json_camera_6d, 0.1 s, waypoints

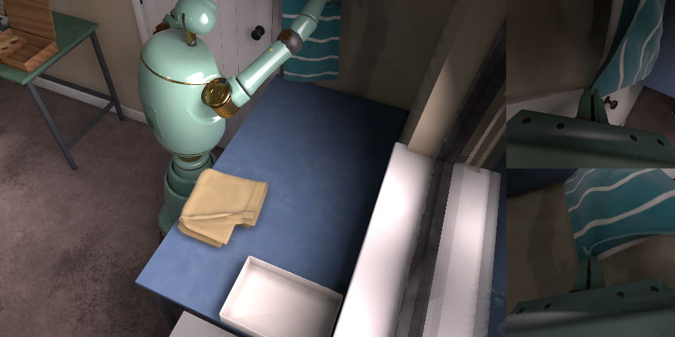R 333 -695 1637, 27 1 96, -91 -31 26, 4. L 145 -758 1691, 30 -5 95, -29 95 14, 3. Base. Camera 1338, 0 -63 -77
{"right": {"position": [0.333, -0.695, 1.637], "rotation": [-0.305, 0.950, 0.070, -0.914, -0.313, 0.258], "gripper": 0.004}, "left": {"position": [0.145, -0.758, 1.691], "rotation": [0.910, 0.317, -0.268, -0.289, 0.947, 0.142], "gripper": 0.003}, "base": [0.000, 0.000, 0.000]}

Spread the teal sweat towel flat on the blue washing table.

{"right": {"position": [0.332, -0.696, 1.636], "rotation": [-0.310, 0.948, 0.068, -0.911, -0.317, 0.263], "gripper": 0.000}, "left": {"position": [0.144, -0.757, 1.691], "rotation": [0.907, 0.322, -0.272, -0.291, 0.945, 0.150], "gripper": 0.000}, "base": [0.000, 0.000, 0.001]}
